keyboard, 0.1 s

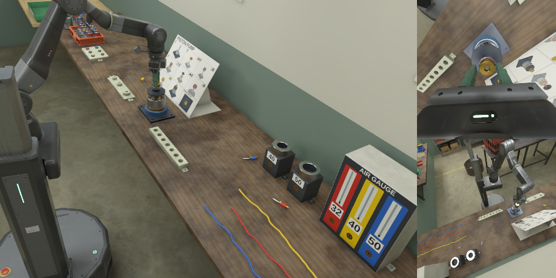R -187 738 1455, 0 100 0, 7 0 100, 45. Base. Camera 911, 5 58 81, 100 -8 0

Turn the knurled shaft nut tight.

> x23
